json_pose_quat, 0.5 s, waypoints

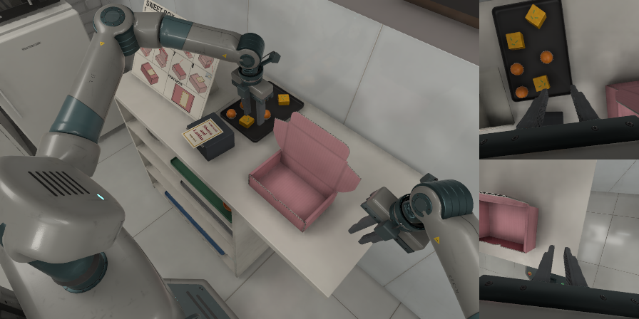R 541 -251 112, 0 26 -97, -1 -97 -26, 22. L 655 221 90, 11 0 -99, -1 -100 0, 51. Camera 128 -266 819, 41 43 -80, 72 -69 0
{"right": {"position": [0.541, -0.251, 0.112], "rotation": [0.131, -0.991, 0.004, 0.000], "gripper": 0.022}, "left": {"position": [0.655, 0.221, 0.090], "rotation": [0.000, -0.998, 0.003, -0.055], "gripper": 0.051}}

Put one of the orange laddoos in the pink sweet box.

{"right": {"position": [0.542, -0.252, 0.112]}, "left": {"position": [0.744, 0.245, 0.073], "rotation": [0.001, -0.997, 0.003, -0.075]}}
